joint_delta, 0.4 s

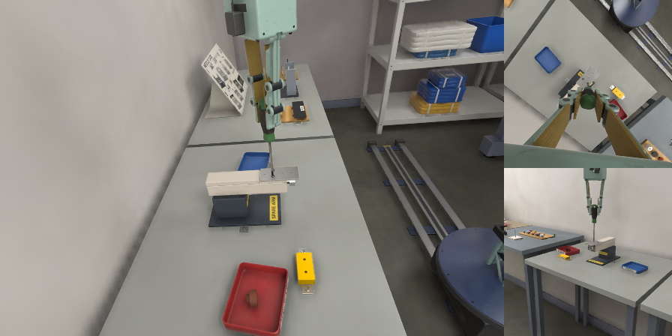R joints -9 44 82 0 54 154, 909 144 308, 0 0 -100, -57 82 0, 30. Torso joints 216. Camera 882 706 570, 11 -80 -58, -99 -6 -11

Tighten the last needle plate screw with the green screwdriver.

R500499502500500124492
